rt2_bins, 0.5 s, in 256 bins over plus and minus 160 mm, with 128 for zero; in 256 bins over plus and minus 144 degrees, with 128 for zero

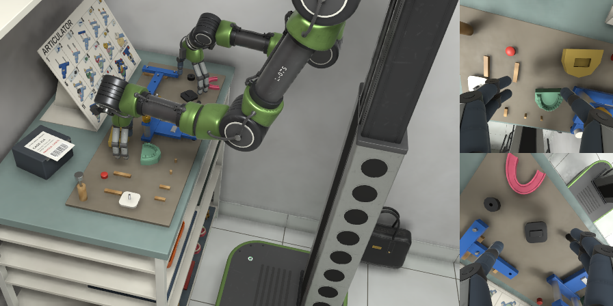R 455 -294 939, 0 0 -100, -79 61 0, 108, tips 0 -63 146, 12 62 147, -12 62 147. L 545 76 953, 0 0 -100, 13 -99 0, 78, tips 0 48 146, 12 -48 147, -12 -47 147. Base. Camera 102 1089 1947, 10 -72 -68, -97 -21 8

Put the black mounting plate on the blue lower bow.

0 128 128 128 128 128 128 81 128 136 128 128 122 128 128 122 128 128 128 128 128 128 128 96 128 128 128 128 128 128 128 128 128 128 128 128
